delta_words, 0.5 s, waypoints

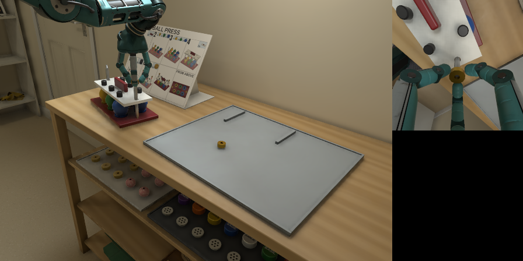R -190 313 934, 0 100 0, 94 0 -35, 27, tips 0 -22 153, 19 11 152, -19 11 152. Base. Camera 468, 2 47 88, 100 -3 0

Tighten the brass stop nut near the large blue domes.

R right 0 cw 14 close 22t500512495i485491494m515491494 B500500500
